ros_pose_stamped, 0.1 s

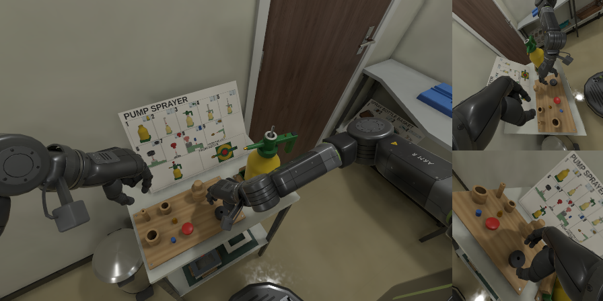R 432 27 60, 0 0 -100, 93 36 0, 55, tips 15 12 125, 24 82 126, 6 82 125, -10 40 66, -21 39 60. L 437 224 302, -1 -1 -100, -35 94 0, 9, tips 15 -30 125, 16 -64 126, 7 -43 74, -10 -40 66, -21 -39 60. Base. Camera 165 182 703, 55 -33 -76, -48 -88 3
right_pose: {position: {x: 0.4321, y: 0.0274, z: 0.0604}, orientation: {x: 0.567, y: 0.824, z: -0.002, w: 0.001}}
right_gripper: {position: 0.0554}
right_thumb: {thumb_x: 0.0151, thumb_y: 0.0117, thumb_z: 0.1248}
right_index: {index_x: 0.0238, index_y: 0.0823, index_z: 0.1255}
right_middle: {middle_x: 0.0062, middle_y: 0.0819, middle_z: 0.1253}
right_ring: {ring_x: -0.0098, ring_y: 0.0401, ring_z: 0.0658}
right_little: {little_x: -0.0210, little_y: 0.0387, little_z: 0.0596}
left_pose: {position: {x: 0.4369, y: 0.2243, z: 0.3022}, orientation: {x: 0.180, y: -0.984, z: 0.002, w: 0.003}}
left_gripper: {position: 0.0087}
left_thumb: {thumb_x: 0.0151, thumb_y: -0.0298, thumb_z: 0.1246}
left_index: {index_x: 0.0155, index_y: -0.0637, index_z: 0.1255}
left_middle: {middle_x: 0.0066, middle_y: -0.0433, middle_z: 0.0742}
left_ring: {ring_x: -0.0102, ring_y: -0.0400, ring_z: 0.0658}
left_little: {little_x: -0.0215, little_y: -0.0390, little_z: 0.0595}
base: {forward: 0.0000, left: 0.0000, turn_left: 0.000}

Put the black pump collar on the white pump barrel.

right_pose: {position: {x: 0.4323, y: 0.0278, z: 0.0469}, orientation: {x: 0.567, y: 0.824, z: -0.001, w: 0.001}}
right_gripper: {position: 0.0552}
right_thumb: {thumb_x: 0.0152, thumb_y: 0.0115, thumb_z: 0.1248}
right_index: {index_x: 0.0238, index_y: 0.0819, index_z: 0.1255}
right_middle: {middle_x: 0.0062, middle_y: 0.0820, middle_z: 0.1252}
right_ring: {ring_x: -0.0099, ring_y: 0.0394, ring_z: 0.0662}
right_little: {little_x: -0.0216, little_y: 0.0386, little_z: 0.0596}
left_pose: {position: {x: 0.4370, y: 0.2247, z: 0.3019}, orientation: {x: 0.180, y: -0.984, z: 0.002, w: 0.003}}
left_thumb: {thumb_x: 0.0152, thumb_y: -0.0294, thumb_z: 0.1243}
left_index: {index_x: 0.0155, index_y: -0.0635, index_z: 0.1258}
left_middle: {middle_x: 0.0065, middle_y: -0.0435, middle_z: 0.0738}
left_ring: {ring_x: -0.0103, ring_y: -0.0400, ring_z: 0.0657}
left_little: {little_x: -0.0214, little_y: -0.0395, little_z: 0.0591}
base: {forward: -0.0001, left: 0.0000, turn_left: 0.000}
